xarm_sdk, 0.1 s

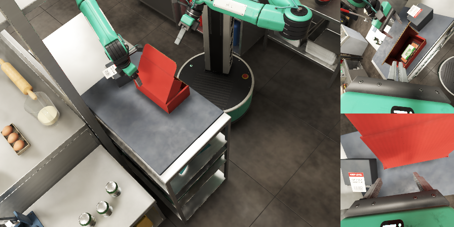R 628 -188 1043, -11 5 -99, 44 90 0, 90. L 480 -1 1175, 56 -37 -74, -82 -7 -57, 6. Base. Camera 1336 427 2161, -44 -29 -85, -35 93 -14
right.set_servo_cartesian([628.3, -188.3, 1043.2, -179.8, -6.7, 153.9])
right.set_gripper_position(695)
left.set_servo_cartesian([479.9, -1.4, 1174.6, -142.4, -20.2, -99.8])
left.set_gripper_position(45)
base.move(0.0, 0.0, 0.0)

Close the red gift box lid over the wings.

right.set_servo_cartesian([648.3, -161.1, 1008.5, -179.5, -14.1, 154.6])
left.set_servo_cartesian([499.4, -27.7, 1188.5, -145.4, -9.0, -107.0])
left.set_gripper_position(0)
